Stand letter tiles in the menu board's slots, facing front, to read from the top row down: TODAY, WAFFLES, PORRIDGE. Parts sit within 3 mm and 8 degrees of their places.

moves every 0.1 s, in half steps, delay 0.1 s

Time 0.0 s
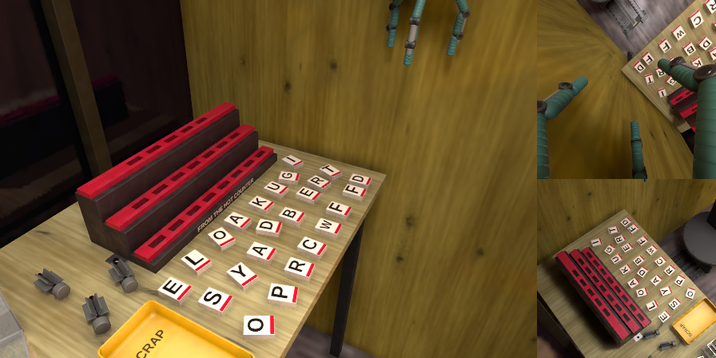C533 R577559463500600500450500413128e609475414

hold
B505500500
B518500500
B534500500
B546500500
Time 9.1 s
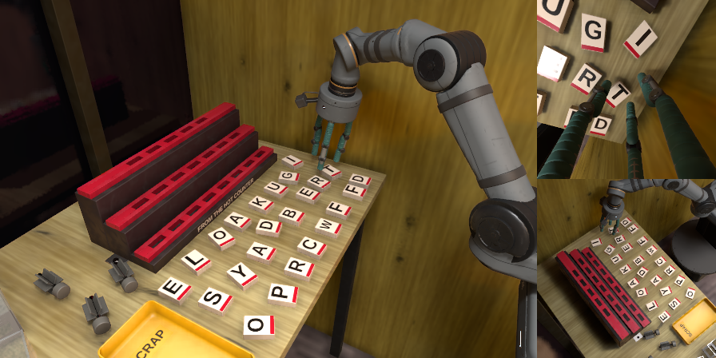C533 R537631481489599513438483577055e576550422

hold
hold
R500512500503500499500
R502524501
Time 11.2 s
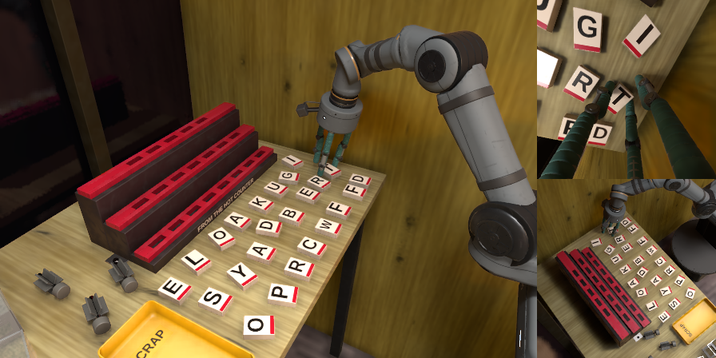C533 R537636481487597519439477576043e576548418

R433430467526496514500
R423440465521496516500
R418446462520496517500
R413450461519494519500
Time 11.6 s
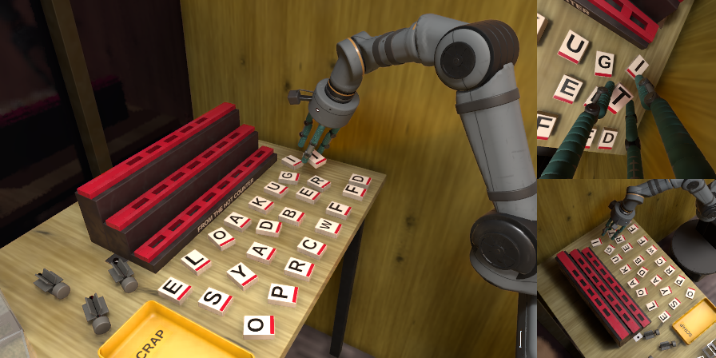C533 R526623476476591534441458569043e576541402

R413454458518492521500
R412456460517492522500
R410458459515490524500
R408460458514488526500
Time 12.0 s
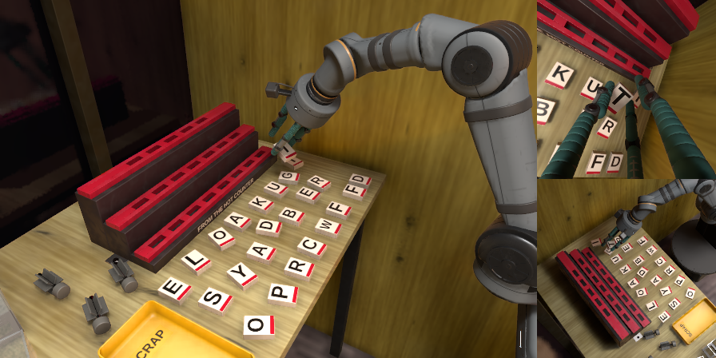C533 R505611466460579546446439558043e574540390

R408460458514486526500
R410462459514486526500
R408464458513484527500
R407466457513484527500
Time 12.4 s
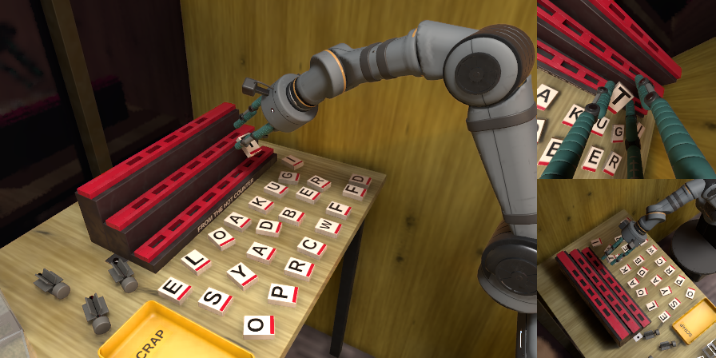C533 R485602457441564549454424546043e571540383

R406468461514484526500
R404470457515484524500
R404472457515488524500
R404472457517490522500
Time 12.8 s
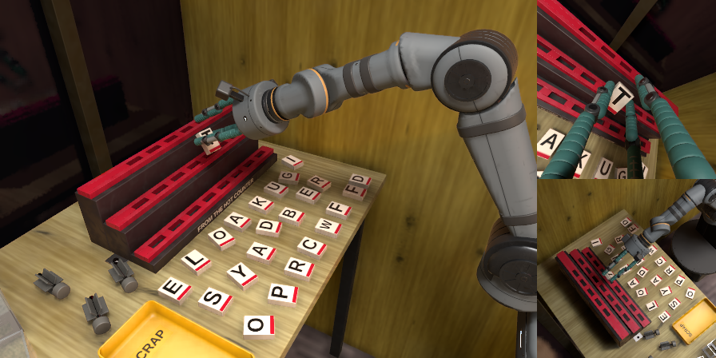C533 R466596449427549548464413533043e566541383

R404476457518490524500
R403480462522492526500
R410490466523494527500
R422502469525498528500
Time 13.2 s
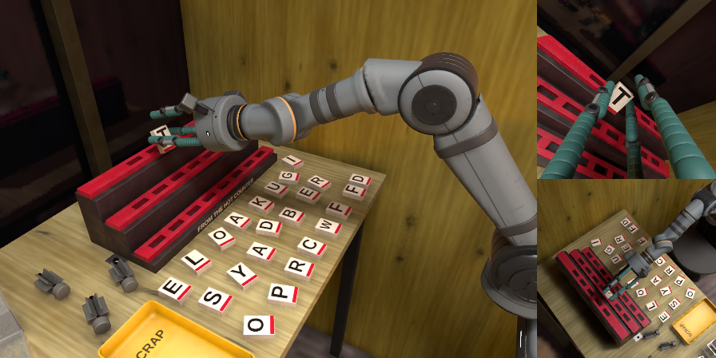C533 R443590439415526547480404517043e554549380

R445510482523500524500
R471514493519500519500
R490512501512500515500
R499506502
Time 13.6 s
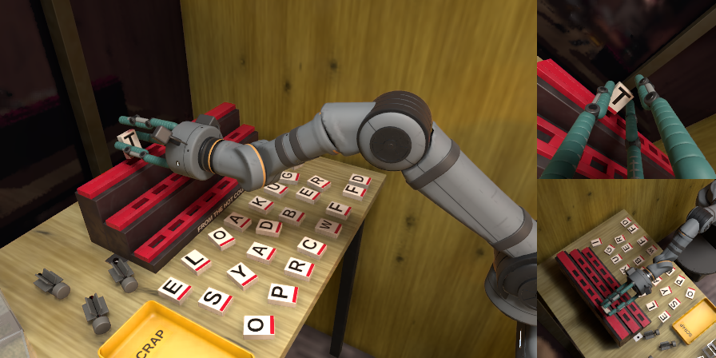C533 R430591434413503548497400501043e543561378

hold
hold
hold
hold
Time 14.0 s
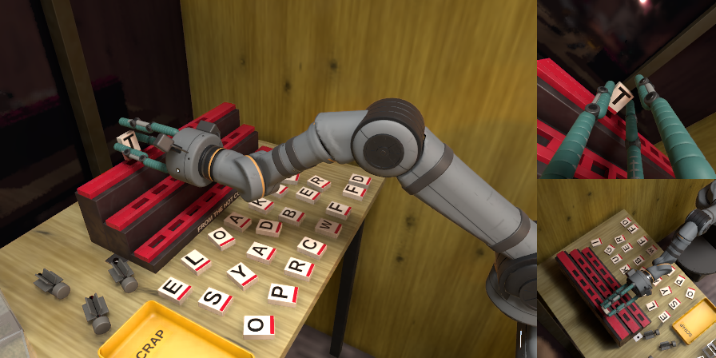C533 R430592434413499548501400499043e542563379

hold
R501506503497500501500
R500512504494500501500
R500514504494500501500
R501512503
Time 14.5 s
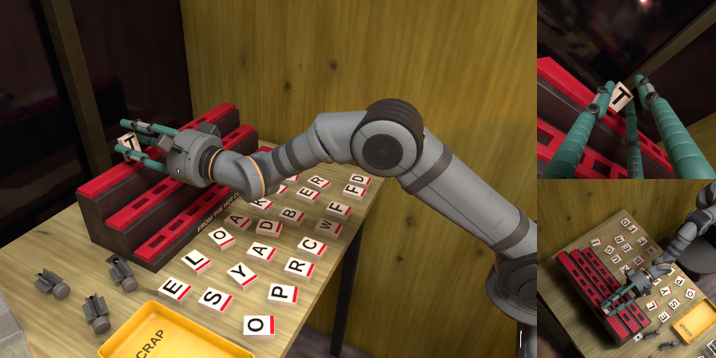C533 R430593435413500549501400501043e542564379

R500512500
R502514501
R505516496
R509520494
